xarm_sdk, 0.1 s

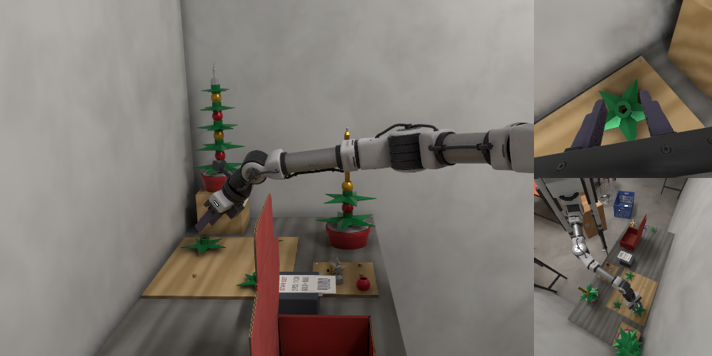R 1055 173 71, 66 24 -71, 33 -94 -1, 44. Base. Camera -64 919 512, 74 -63 -24, -66 -75 -4
arm.set_servo_cartesian([1054.7, 172.7, 71.4, -179.5, -44.7, 19.0])
arm.set_gripper_position(340)
base.move(0.0, 0.0, 0.0)

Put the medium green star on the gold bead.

arm.set_servo_cartesian([1058.9, 176.7, 62.3, -179.8, -44.9, 19.1])
base.move(0.1, 0.0, 0.0)
